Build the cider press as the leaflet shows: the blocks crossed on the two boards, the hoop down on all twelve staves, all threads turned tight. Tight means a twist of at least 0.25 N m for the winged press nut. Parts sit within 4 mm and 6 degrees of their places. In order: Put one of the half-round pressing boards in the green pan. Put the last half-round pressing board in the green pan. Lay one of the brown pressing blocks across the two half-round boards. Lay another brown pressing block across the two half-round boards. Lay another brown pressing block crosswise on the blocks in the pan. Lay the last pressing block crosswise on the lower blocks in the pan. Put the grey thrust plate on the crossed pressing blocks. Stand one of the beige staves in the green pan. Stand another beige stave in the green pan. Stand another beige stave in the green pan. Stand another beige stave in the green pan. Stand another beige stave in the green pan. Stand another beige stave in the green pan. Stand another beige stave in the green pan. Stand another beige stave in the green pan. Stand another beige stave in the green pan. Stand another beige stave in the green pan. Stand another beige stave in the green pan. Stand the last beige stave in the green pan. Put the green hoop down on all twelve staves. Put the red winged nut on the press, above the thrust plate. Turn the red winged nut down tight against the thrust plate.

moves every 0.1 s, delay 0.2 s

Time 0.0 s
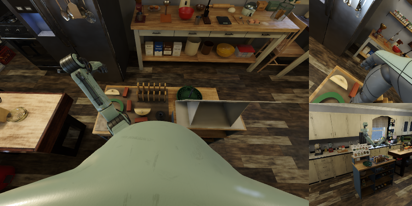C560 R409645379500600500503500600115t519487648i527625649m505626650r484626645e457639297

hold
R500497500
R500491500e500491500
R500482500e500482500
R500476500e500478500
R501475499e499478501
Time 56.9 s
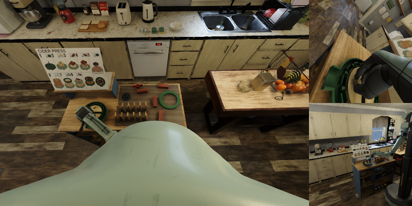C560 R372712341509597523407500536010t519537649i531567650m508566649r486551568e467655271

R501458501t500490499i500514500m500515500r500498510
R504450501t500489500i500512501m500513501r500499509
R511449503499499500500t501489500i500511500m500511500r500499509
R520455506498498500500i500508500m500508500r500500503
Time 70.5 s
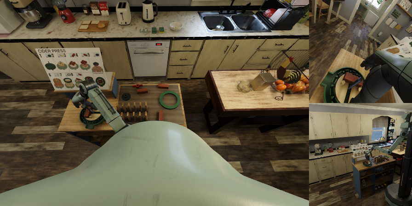C560 R382682346499600496402500520115t520489648i528624650m505625650r484625645e466649286

R553504501496516500500
R553504501496516500500
R553504501496516501500
R553504500497516501500
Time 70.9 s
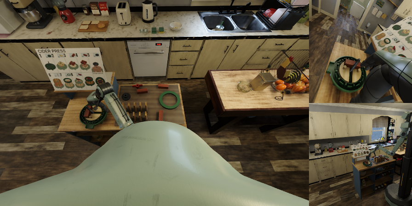C560 R405683346495600491410499543115t520489648i528624650m505625650r484625645e480657277

R554504500497517501500
R554504501497517501500
R553504501497516501500
R553504501497516501500
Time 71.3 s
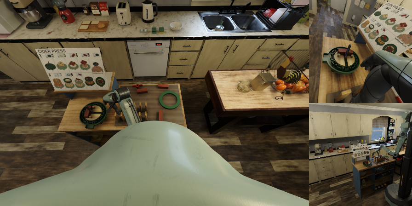C560 R428684346489599489424499565115t520489648i528624650m505625650r484625645e491662266

R554504500497516501500
R554504500498516502500
R553504500498516502500
R553505500498516502500
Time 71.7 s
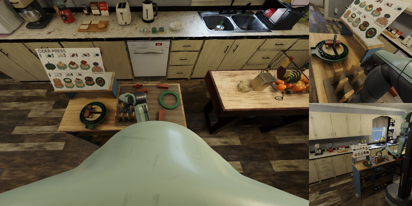C560 R451686346483598488442500581115t520489648i528624650m505625650r484625645e499664255

R554505501498516502500
R554504501498516502500
R553504500499516502500
R553507500499517502500
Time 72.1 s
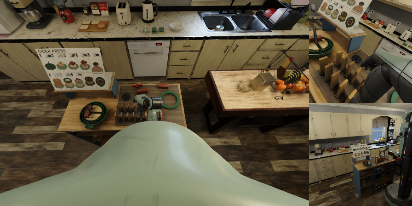C560 R474687346475596491463500593115t520489648i528624650m505625650r484625645e501665246

R552511500499516502500
R547521500499514501500
R542532500499513501500
R538538500500512501500
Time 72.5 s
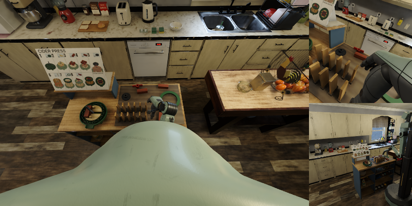C560 R496691346469595496486500599115t520489648i528624650m505625650r484625645e500665241

R534539500500510501500
R525534499500507500500
R516526500500505500500
R507515500500503499500
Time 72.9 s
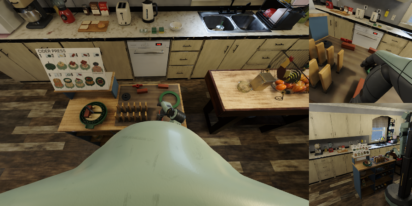C560 R512707346465594501503500600115t520489648i528624650m505625650r484625645e498665239

R502505500
hold
hold
R500509501t499502501i500498500m500497500r500497500
